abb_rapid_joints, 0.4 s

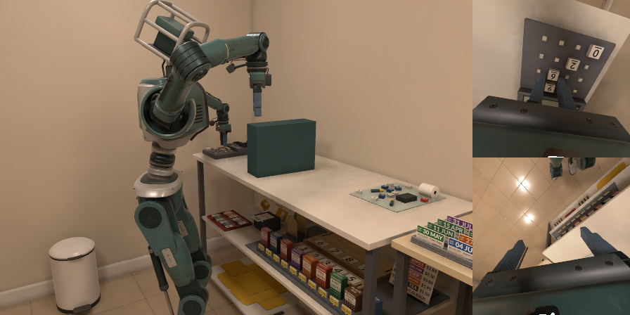R joints 146 55 -115 116 -53 98 -124, 342 -237 398, 0 0 -100, 0 100 0, 110. L joints 70 97 -105 51 115 -65 -22, 185 768 73, 0 0 -100, -50 87 0, 24. Torso joints 472. Base. Camera 292 -1511 562, -1 97 -24, 100 1 -2
T_ROB_R: MoveAbsJ [146.4,55.0,-115.4,115.6,-53.1,97.8,-124.1], vmax, fine, tool0;
T_ROB_R: g_MoveTo 110.0;
T_ROB_L: MoveAbsJ [70.0,97.3,-105.1,51.5,115.5,-65.0,-22.0], vmax, fine, tool0;
T_ROB_L: g_MoveTo 24.2;
Set_torso [472.2];
Set_base [0.0,0.0,0.0];

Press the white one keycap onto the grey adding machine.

T_ROB_R: MoveAbsJ [146.4,54.9,-115.4,115.4,-53.1,97.9,-124.1], vmax, fine, tool0;
T_ROB_L: MoveAbsJ [75.5,103.7,-88.0,67.9,97.6,-80.0,-2.9], vmax, fine, tool0;
T_ROB_L: g_MoveTo 30.2;
